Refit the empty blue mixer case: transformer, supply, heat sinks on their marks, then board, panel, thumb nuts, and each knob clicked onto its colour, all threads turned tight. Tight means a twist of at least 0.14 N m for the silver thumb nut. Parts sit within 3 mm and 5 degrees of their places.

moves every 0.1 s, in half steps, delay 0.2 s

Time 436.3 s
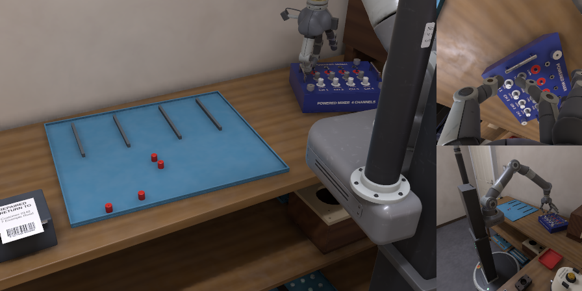C533 R573651600502600504548495587023t500476676i530622658m500522678r470624657e563528517

R406506419e453478442
R406506419497498499500
R404506420
R406506419
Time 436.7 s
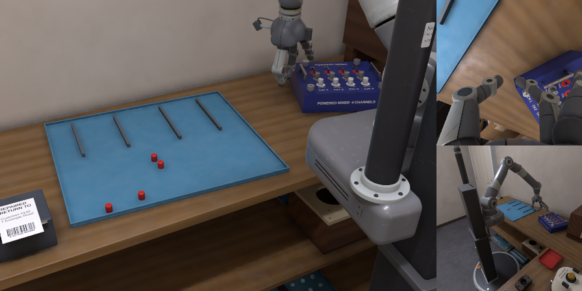C533 R552653582502600505547495588025t500475676i530624657m500523678r470624657e554521504

R406504419500498500500
R406504419
R406506419
R404506420498498501500
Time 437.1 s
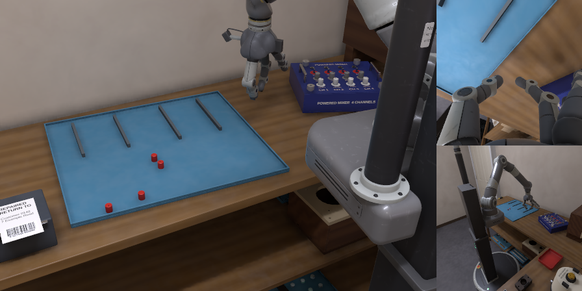C533 R530653564502600505546495588025t500475676i530624657m500523678r470624657e546518491

R403506418
R406506419
R406506419
R406504419500498500500
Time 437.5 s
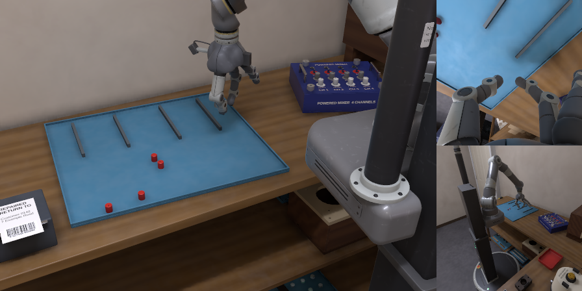C533 R509655546502600504546495589025t500475676i530624657m500523678r470624657e538517479

R406504419e464516444
R406506419498498501500e464520447
R404508420498498501500
R415520429
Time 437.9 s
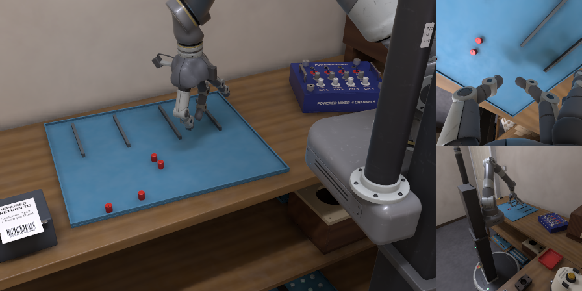C533 R488656528502600505545495589025t500475676i530624657m500523678r470624657e531520467

R436542445
R459554465
R481548486
R495530496
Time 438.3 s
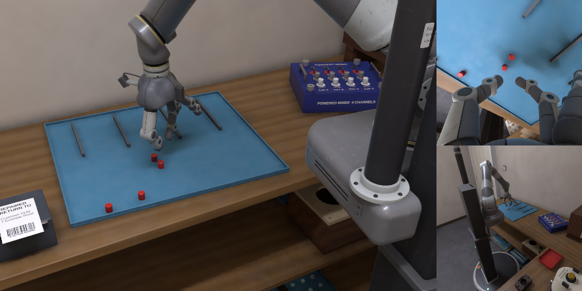C533 R471663513502600504544495590025t500475676i530624657m500523678r470624657e522526458

hold
hold
hold
R501500502
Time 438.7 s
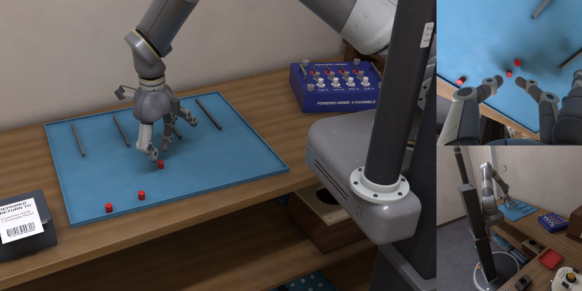C533 R469668512502600504544496590025t500475676i530624657m500523678r470624657e519531459

hold
hold
R501518502
R501536502500498500500
R499538503t500503499i500499501m500495498r500499502
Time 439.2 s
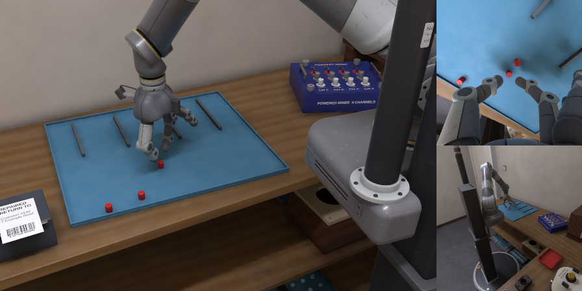C533 R469668512501600504544496590025t500475676i530624657m500523678r470624657e519531459

R499530503t500502500i500501500m500498500r500501500
R501516502t500504499i500499501m500495499r500498502
Rt500507498i500494505m500489497r500494505
Rt500501500i500499500m500498500r500499500
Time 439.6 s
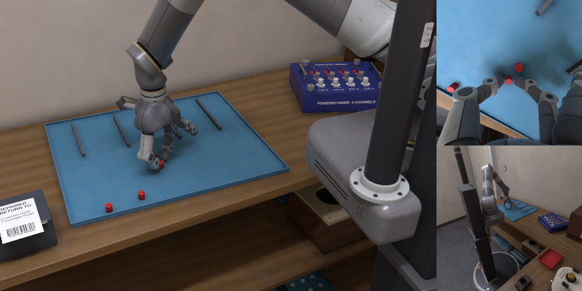C533 R469676513502600504543496590020t500477675i530625657m500520677r470625656e516535461

Rt500498501i500504496m500503502r500504496
Rt500501500i500506495m500498500r500506495
Rt500507498i500502498m500489496r500502498
Rt500511496i500496503m500484493r500497503
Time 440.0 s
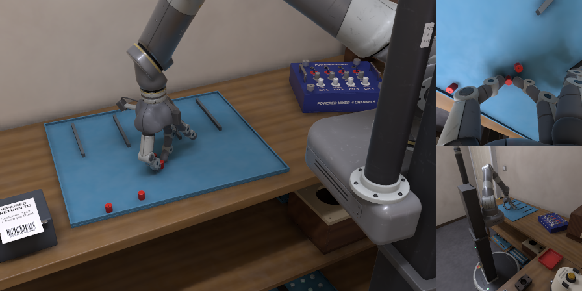C533 R469676513502600504543496590016t500478675i530619662m500518678r470619662e516535461

Rt500508497i500492507m500489496r500492506
Rt500508497i500492506m500489496r500492506
Ri500492506r500492506
Rm500488495r500492505
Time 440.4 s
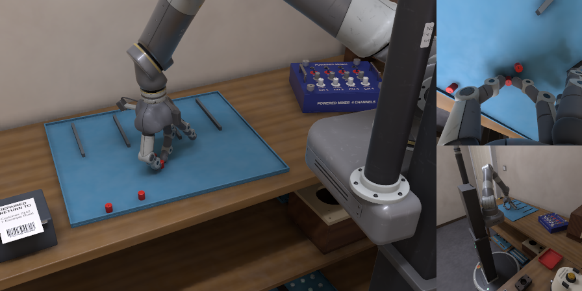C533 R469676513502600504543496590011t500481675i530616664m500514676r470615665e516535461

Rt500508497i500499501r500492505
R500496500t500509497m500487495
R503476501r500494503
R507450503
